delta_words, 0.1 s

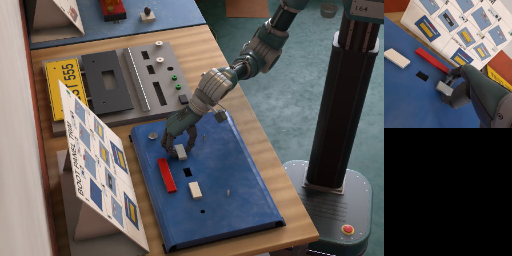R -20 1219 1218, 1 100 -3, -95 0 -30, 27, tips 15 26 124, 24 68 125, 6 68 125, -10 43 56, -22 42 51. Base. Camera 1271, 1 68 73, 100 -1 0

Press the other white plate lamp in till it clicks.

R right 0 open 4t500498500i500501500m500502500r500498505l500500503 B500500500
